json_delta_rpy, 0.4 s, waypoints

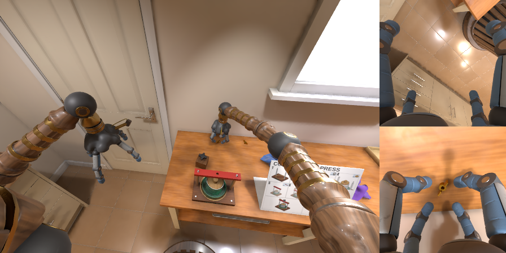R 851 -130 909, 0 0 -100, 78 63 0, 65, tips 0 -42 179, 42 0 179, 0 42 178, -42 0 179. L 444 386 1194, 0 0 -100, 0 -100 0, 195, tips 0 110 179, 110 0 179, 0 -110 179, -110 0 179. Base. Camera 119 11 1749, 70 8 -71, 11 -99 0

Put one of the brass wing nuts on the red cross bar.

{"right": {"position": {"x": 1.0, "y": 0.2, "z": -29.8}, "rotation": {"roll": -0.1, "pitch": 0.1, "yaw": -3.5}, "grip": 0.26, "thumb": {"thumb_x": 0.0, "thumb_y": 7.2, "thumb_z": 0.0}, "index": {"index_x": -8.4, "index_y": 0.0, "index_z": 0.1}, "middle": {"middle_x": 0.0, "middle_y": -7.0, "middle_z": 0.0}, "ring": {"ring_x": 7.0, "ring_y": 0.0, "ring_z": 0.0}}, "left": {"position": {"x": 0.1, "y": 0.2, "z": -0.1}, "rotation": {"roll": 0.0, "pitch": -0.1, "yaw": 0.0}}}
